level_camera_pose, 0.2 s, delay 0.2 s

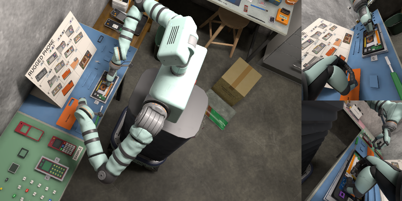R 26 1480 687, -1 100 0, -47 0 -88, 5, tips 14 27 91, 15 52 92, 5 36 62. L -107 1435 507, 0 100 0, 30 0 -95, 0, tips 15 -34 88, 16 -43 90, 6 -37 55. Base. Camera 2297, 16 92 37, 98 -17 0
R507870422499600500453500412005t500500500i500500500m500500500 L473859377500600500530500405000t500500500i500500500m500500500 B500500500

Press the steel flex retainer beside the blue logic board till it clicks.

R507868422500600500458500409005i500499500 Lt504484489i505514489m500500498
